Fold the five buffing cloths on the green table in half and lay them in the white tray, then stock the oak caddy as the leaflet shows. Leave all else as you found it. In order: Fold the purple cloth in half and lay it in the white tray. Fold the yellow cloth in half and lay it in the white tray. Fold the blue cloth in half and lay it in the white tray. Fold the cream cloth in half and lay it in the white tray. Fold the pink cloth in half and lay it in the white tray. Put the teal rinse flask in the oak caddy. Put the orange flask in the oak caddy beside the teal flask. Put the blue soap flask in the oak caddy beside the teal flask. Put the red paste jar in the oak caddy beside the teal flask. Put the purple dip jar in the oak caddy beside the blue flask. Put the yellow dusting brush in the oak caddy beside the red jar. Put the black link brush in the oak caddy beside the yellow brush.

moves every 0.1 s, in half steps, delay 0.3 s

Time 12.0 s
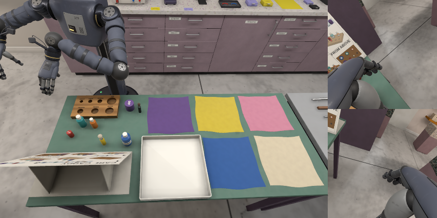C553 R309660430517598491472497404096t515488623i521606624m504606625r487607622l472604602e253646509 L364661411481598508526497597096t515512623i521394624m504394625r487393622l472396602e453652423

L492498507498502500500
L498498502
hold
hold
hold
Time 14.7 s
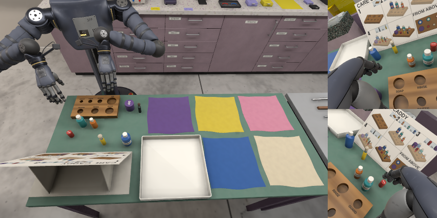C553 R390660394519598504538497407096t515488623i521606624m504606625r487607622l472604602e298646421 L437660413484598490462503593096t515512623i521394624m504394625r487393622l472396602e502649472

B508501584
B508501583
B507501583
B507501582
B507501580
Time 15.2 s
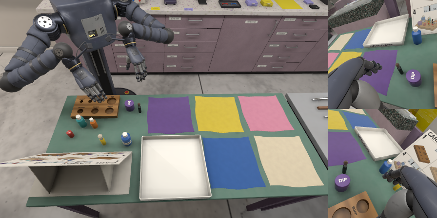C553 R434660397516598510566497425096t515488623i521606624m504606625r487607622l472604602e338646393 L472660430488598485435503576096t515512623i521394624m504394625r487393622l472396602e514649506

B507501578
B507501576
R498500500 B507501573
B507501570
B506501566
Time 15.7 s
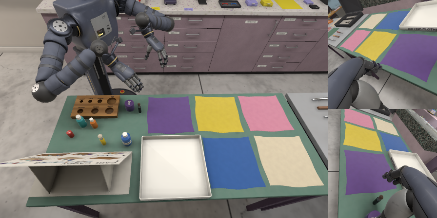C553 R472660414512598515586497449096t515488623i521606624m504606625r487607622l472604602e382646380 L498660457493598482415503552096t515512623i521394624m504394625r487393622l472396602e515649542

B505501562
B505501558
B505501554
B505501549
L500500498 B504501544
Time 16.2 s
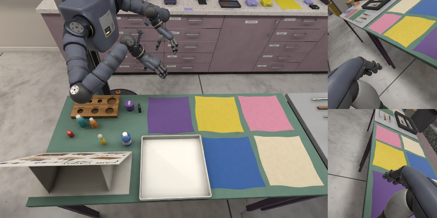C553 R500660436508598517596497473096t515488623i521606624m504606625r487607622l472604602e421646380 L514660484498598481404503528096t515512623i521394624m504394625r487393622l472396602e508649572

B503501539
B503501534
B502501529
R498500498500502500500 B502501522
L498500498 B501501517
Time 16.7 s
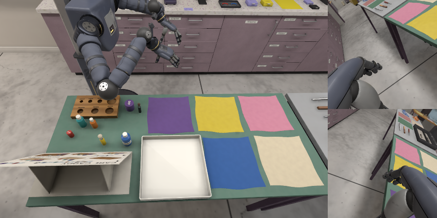C553 R515660455505598518600497491096t515488623i521606624m504606625r487607622l472604602e448646386 L520660505501598481401503510096t515512623i521394624m504394625r487393622l472396602e498649590

B501501511
hold
B503501501
B510501500
B519501499
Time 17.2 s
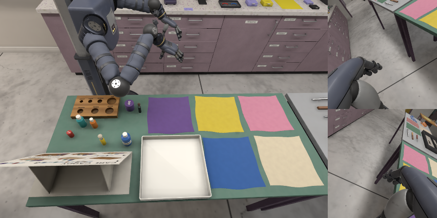C553 R520660464504598519600497498096t515488623i521606624m504606625r487607622l472604602e459646390 L521660515503598481400503502096t515512623i521394624m504394625r487393622l472396602e493649597

B527500495
B535500492
B542500493
B549500494
R502500500 B555499494
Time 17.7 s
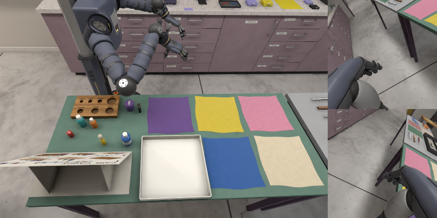C553 R528659466504598519600496500096t515488623i521606624m504606625r487607622l472604602e468646391 L528659517503598481400503500096t515512623i521394624m504394625r487393622l472396602e499649599

B560499494
B564499496
B567499497
B568498498
B569498499
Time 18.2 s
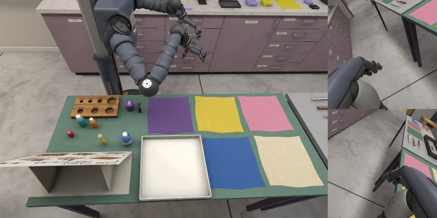C553 R552659466504598519600497499096t515488623i521606624m504606625r487607622l472604602e496646391 L553660516503598481400503501096t515512623i521394624m504394625r487393622l472396602e527649598

B569499501
B568499502
B566499502
B562499502
B558499503
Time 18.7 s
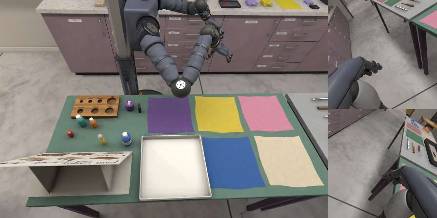C553 R594660465503598519600497499096t515488623i521606624m504606625r487607622l472604602e533646390 L594660515503598481400503501096t515512623i521394624m504394625r487393622l472396602e565649598

B553499503
B546499503
B539499503
B532499503
B524499503
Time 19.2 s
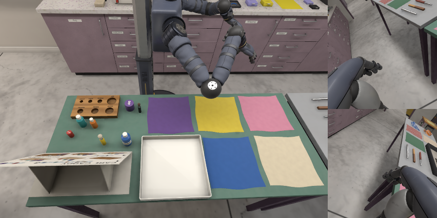C553 R627660465503598519600497499096t515488623i521606624m504606625r487607622l472604602e567646390 L628660515503598481400503501096t515512623i521394624m504394625r487393622l472396602e598649598

B515499503
B507499502
B502499497
B500499490
B501499482
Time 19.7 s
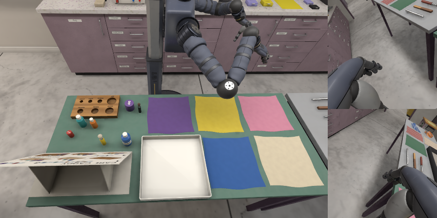C553 R644660466503598519600497500096t515488623i521606624m504606625r487607622l472604602e583646391 L644660516503598481400503500096t515512623i521394624m504394625r487393622l472396602e614649598

B503499476
R501502496 L503500497 B504499470
B504499464
B504499458
B505499453
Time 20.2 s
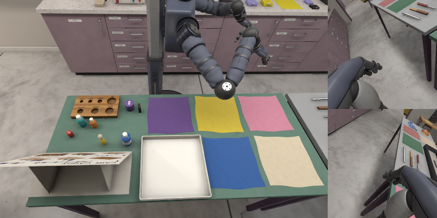C553 R642659461504598519600497496096t515488623i521606624m504606625r487607622l472604602e579646388 L644660511502598481400503504096t515512623i521394624m504394625r487393622l472396602e618649594

L498500498 B506499447
B507499442
R500500498 B507499438
B508499434
B508499429
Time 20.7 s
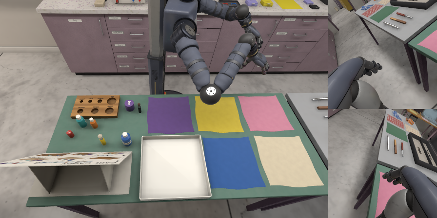C553 R634660441507598518598497479096t515488623i521606624m504606625r487607622l472604602e559646380 L645660490499598481402503521096t515512623i521394624m504394625r487393622l472396602e633649577

B508499426
B509498423
R498500500 B509498421
B509498420
B509498419
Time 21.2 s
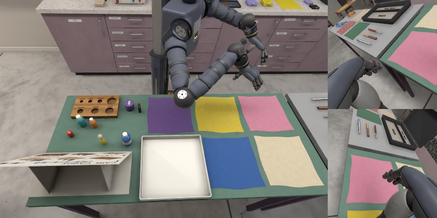C553 R616660414512598515589497454096t515488623i521606624m504606625r487607622l472604602e528646375 L639660458494598482411503546096t515512623i521394624m504394625r487393622l472396602e651649545

B509498418
B509498418
B509498419
B508498420
B508498422
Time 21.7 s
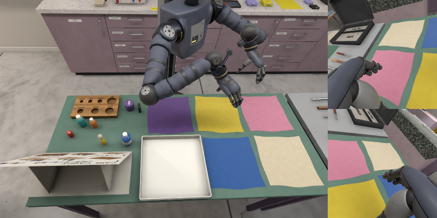C553 R586660389516598511570497429096t515488623i521606624m504606625r487607622l472604602e490646380 L622660424489598485430503571096t515512623i521394624m504394625r487393622l472396602e660649503

B508498424
B508498427
B507498431
B507498435
B506498439
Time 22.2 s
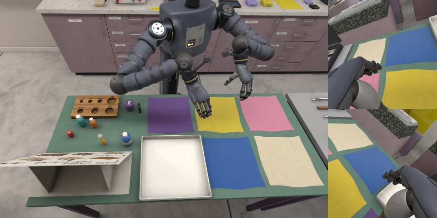C553 R550660375518598506545497411096t515488623i521606624m504606625r487607622l472604602e456646395 L595660398485598489455503589096t515512623i521394624m504394625r487393622l472396602e655649461

B505498443
R502500500 B505498448
B504498453
B503498460
R502498500 B503498465
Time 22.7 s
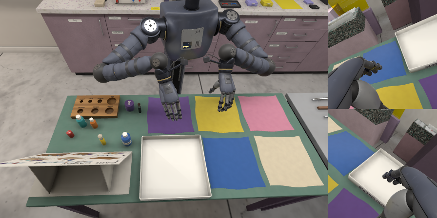C553 R520660372519598501522497403096t515488623i521606624m504606625r487607622l472604602e433646415 L569660383482598493478503597096t515512623i521394624m504394625r487393622l472396602e643649431

B503498471
L502500500 B501498479
R502500500 B500498486
R504500501 B500498492
L503498503
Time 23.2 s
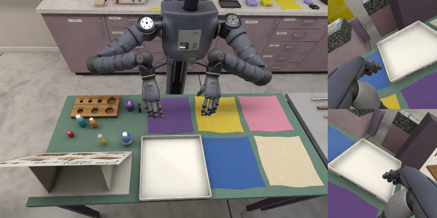C553 R502660374519598498508497400096t515488623i521606624m504606625r487607622l472604602e423646428 L552660378481598495492503600096t515512623i521394624m504394625r487393622l472396602e632649414

L502500500
hold
hold
R499504504t500501500i500499500m500499500r500499500l500499500 L497504503t500499500i500501500m500501500r500501500l500501500 B500500500
R500508508t500506502i500497501m500498500r500495500l500496502 L494508507t500494502i500503501m500502500r500505500l500503502
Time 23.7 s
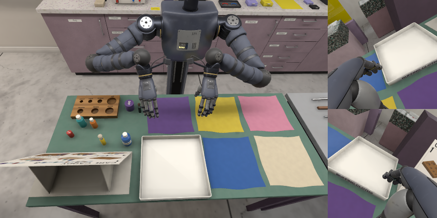C553 R500660375519598498505497400096t515488623i521606624m504606625r487607622l472604602e421646431 L550660378481598496495503600096t515512623i521394624m504394625r487393622l472396602e631649412

R501516513t500503501m500497500r500497500l500498501 L491516512t500498501m500503500r500503500l500502501
R500526518t500509502i500494501m500498500r500493500l500496503 L488526518t500491502i500506501m500502500r500507500l500505503
R499532522t500521503i500488503m500496501 L483534521t500479503i500512503m500504501
R501536525t500504500i500495500m500493500r500495500l500498501 L480536524t500493500i500505500m500507500r500505500l500504502
R501540525t500499499i500498499m500489500r500495500l500495502 L482538525t500497498i500502499m500511500r500505500l500504502
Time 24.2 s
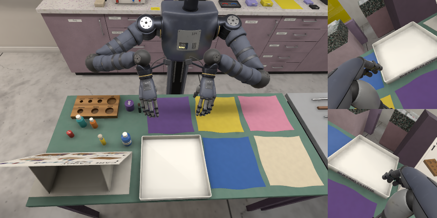C553 R500662377519598498505497400096t515492624i521603625m504604625r488603622l472602604e421647432 L549662380481598496495503600096t515509624i521397625m504396625r488397622l472399604e630650412

R501540525t500498498i500498498m500489499r500495500l500495502 L485540523t500501497i500502498m500511499r500505500l500504502
R501540523t500501500i500501500m500499500r500496500l500498501 L487540522t500501500i500501500m500501500r500505500l500503501
R499540522t500515500i500493501m500498500r500495500l500499500 L487542522t500485500i500510501m500505500r500508500l501506502
R499540522t500502499i500495500m500495500r500495500l500497501 L489542522t500496500i500505500m500505500r500505500l500503501
R499542522t500503499i500491499m500491500r500495500l500494501 L489542520t500499499i500506499m500505500r500505500l500507501e498518510
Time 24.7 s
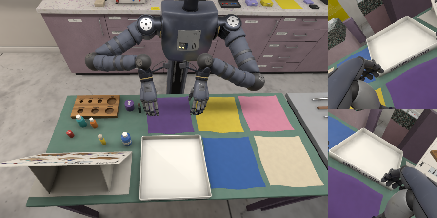C553 R500673383519598498505497400076t515501625i521594625m504592625r488594622l473591608e418650439 L544673386481598496495503600074t515496624i521407625m504409625r488406622l472406607e627657414

R500542520t500500499i500494499m500495500r500495500 L492542519t500501499i500501499m500505500r500505500
R500542518t500504500m500495500r500495500l500495500 L494542519t500497500i500504500m500505500r500505500l500506500
R500544518t500504500i500496500m500495500r500495500 L494544519i500505500m500505500r500505500
R498544518t500504500m500499500r500494500l500497500 L494544517t500495500i500503500m500501500r500504500l500502500
R499540516t501517498i500490499m500496499r500496500 L497540516t501483498i500509499m500504499l500501500
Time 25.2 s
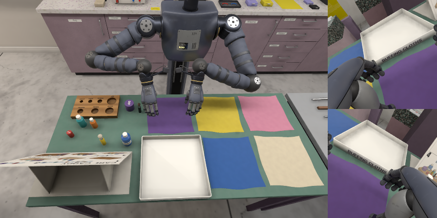C553 R500684389519598498505497400062t515508624i521584625m504586625r488587622l473586609e415652445 L541684391481598496495503600062t515491624i521414625m504414625r488415622l472415609e626663416

R499534514t500502500i500498500m500499500 L497534514t500497500i500502500m500501500r500502500l500501500
R500526510t500510499i500494500m500495500 L498526510t500491499i500507500m500505500
R501516504t499494501i500503501m500499501 L499516506t499507501i500498501m500501501
R500506502m500499500 Li500499500m500501500
Ri500503500
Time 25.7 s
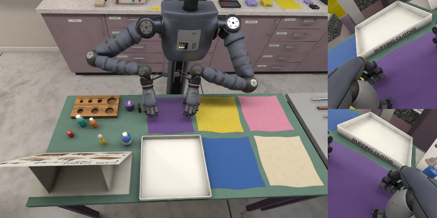C553 R499695394519598498505497400046t516519624i521577625m504581625r488580622l473582609e414654451 L540695396481598496495503600044t516480624i521422625m504419625r488420622l472418609e626669421

Lt500503500
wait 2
R500502500 L502502500
R500506500 L502506500e502496498
R500510500 L500510500
R502510500 L500510498
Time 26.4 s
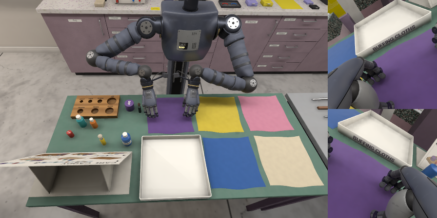C553 R499697394519598498505497400050t515514625i521579625m504579625r488580622l473582609e414655452 L540697396481598496495503600050t515486624i521421625m504421625r488420622l472418609e626670422

R502512500 L500512500
R500512500 L502512500
R500510500 L500510500
R500506500 L500506500
hold
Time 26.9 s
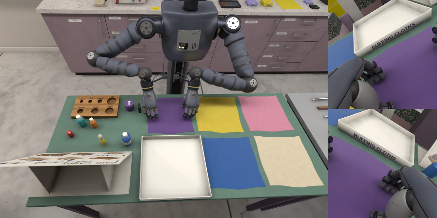C553 R500699394519598498505497400050t515514625i521579625m504579625r488580622l473582609e414656452 L540699396481598496495503600050t515486624i521421625m504421625r488420622l472418609e627670422

hold
R500500500
hold
hold
R500504500 L500502500
R500506500 L500506500
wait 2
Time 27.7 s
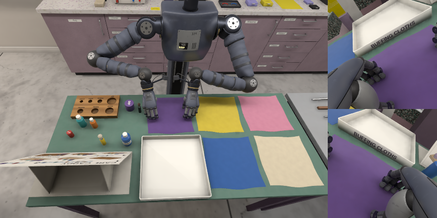C553 R500701394519598498505497400050t515514625i521579625m504579625r488580622l473582609e414656453 L540701396481598496495503600050t515486624i521421625m504421625r488420622l472418609e627671423

R500502500 L500504500
R500504500t501501500r500497500l500497500 Lt500499500r500503500l500503500
Rt501509499i500496500m500498500r500494500l500494500 Lt501491499i500504500m500502500r500506500l500506500
Rt501517497i500492499m500496499 Lt501483497i500509499m500504499
Rt502523496i500489499m500494499r500496500 Lt502476495i500512498m500507499
Rt501514497m500493499r500496500l500496500 Lt500506501i500498500m500502500r500497500l500497500
Rt499487502i500505501m500501501r500504500l500503500 Lm500499501
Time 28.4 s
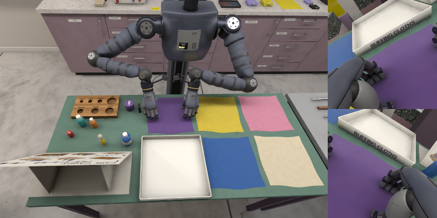C553 R499701394519598498505497400049t515515624i521579625m504579625r488578622l473579609e414656453 L540701396481598496495503600049t515485624i521422625m504420625r488423622l472421609e627671423

Rt499484503i500506501m500501501r500502500l500502500 Lt499514503i500494501m500499501r499499500l500499500
hold
Rt500495501i500501500m500501501r499501500 L500504500r500501500
Rt500496501r499500500 Lt499503500
Rt500502500i500499500m500501501r500493500l500494500 Lt500497500i500501500r500506500l500505500
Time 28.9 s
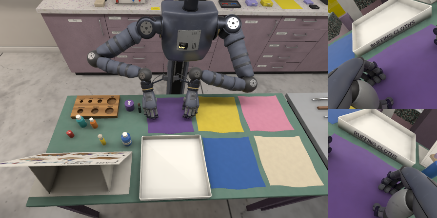C553 R499701394519598497505496400036t515523624i521574625m504575625r488576621l472578609e414657453 L540701396481598496495504600040t516479624i521424625m504424625r488423622l472421609e627671423

Rt500506499i500496499m500499500 Lt500489499i500505500m500502500
Rt501511498i500494499m500498500 Lt501481496i500509499m500504499
Rl500498500 Lt501479494i500510498m500506499r500503500l500502500
Rt500494501i500502501m500500501r500504500l500504500 Lt499509501i500498500m500501500r500498500l500498500
Rt499492502i500502501m500498501r500502500l500502500 Lt499515503i500496501m500500501r501500500l500499500
Rr500502500 Lt499515504
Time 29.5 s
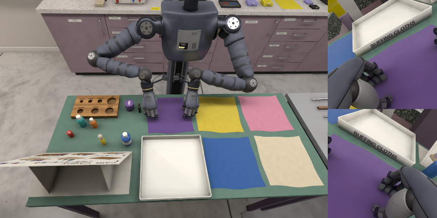C553 R499701394519598497505496400031t515526623i521571625m504574625r488570622l472572609e414657453 L540701396481598495495504600028t516470623i521429625m504426625r487428622l472427609e627671423

Rt499500500m499500500r500495500l500495500 Lt500501501m500499501r500505500l500505500
Rt501512498i500494499m500497499 Lt501489498i500505499m500501500
Rt502523494i500488497m500494498 Lt502478494i500511498m500504499
Rt502525492i500487497m500492498r500498500 Lt502475491i500513497m500507498r500502500
Rt502524490i499487496m500491498r500497500l500498500 Lt502477491i499512497m500509498r500503500l501502500
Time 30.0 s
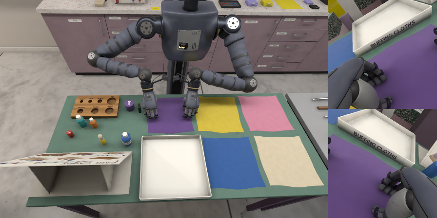C553 R499701394519598497505496400035t515523624i521572625m504573625r488571622l472573609e414657453 L540701396481598495495504600032t515476624i521429625m504428625r488428621l472427609e627671423

Rt498484505i500506503m500499502r499500500l500501500 Lt498517505i500494502m500501501r500501500l501500500
Ri500509503r499500500l500501500
Rr500500499 Ll500499500
Rm500502501r501500500
Lm500499501
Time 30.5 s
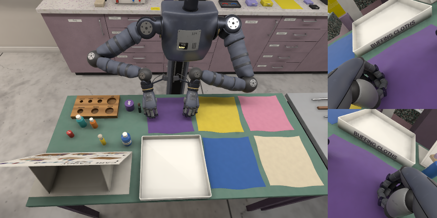C553 R500701394519598497505496400000t516547618i520560623m504565624r487568622l472569609e414657453 L540701396481598495495504600000t517452618i520440623m504436623r488432621l473431609e627671423

Rm500502501 Lm500498501r500501501
R500500500500500500500t500497500m500503501 L500500500500500500500
Rr499500500 Lt500502500m499498501
Lt500501500r500501500
Rt501500500 Lr500501500
hold
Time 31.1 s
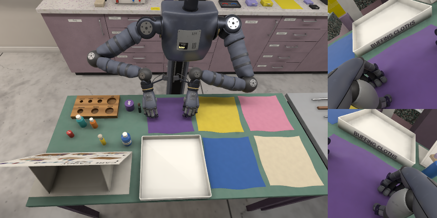C553 R499701394519598497505496400025t515527624i521567625m504566625r488568621l472570609e414657453 L540701396481598495495504600026t515473624i521433625m504433625r488432622l473431609e627671423

Rt500499500i500501500m500504501r500501500l500501500 Lt500501500i500499500m500499500r500500499l500498500
Rt500499500
R500498498t500498500i500502500m499506501r500502500l500503500 L500500500t500502500i500498500m501497500r500498499l500497500
R500496498 L500498500r500497500
Rt500497500i500503500m500505500r500503500l500503500 L500496500t501504500i500496500m501494500r500495500l500496500
R502496500t500497500i500503500m500501499r500503500l500503500 L500496500m500497500
R502496502t500497500i500503500r500503500 L500496500t500504500i500496500m500497500r500496500l500497500
R500496502t500494500i500506500m500503500r500506500l500506500 L500496500t500505500i500495500m499496500r500495500l500495500
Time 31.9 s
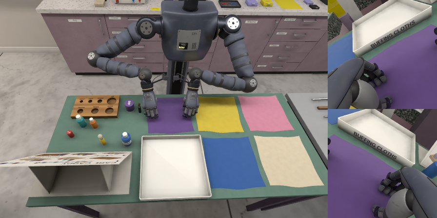C553 R499701394519598497505496400032t515524624i521569625m503572626r487570622l472572609e414656453 L540701396481598495495504600030t514476624i521431625m504430625r487431621l473428609e627671423

R500496500t500497500i500503500m500502500r500503500l500503500 L500496500t500504500m500497500r500497500l500497500
R500496500t500490500i500510500m500510500r500510500l500510500 L500496500t500511500i500490500m500490500r500490500l500489500
R500496500t500483500i500517500m500517500r500516500l501512499 L500496500t500517500i500483500m500483500r500483500l500485499
Rt500476500i500524500m500522500r501518500l501517496 L500496502t500524500i500477500m500477500r500481500l500481495
Rt500478499i500522499m500523500r500523500l501515495 Lt500520500i500481500m500478500r500481500l500484494
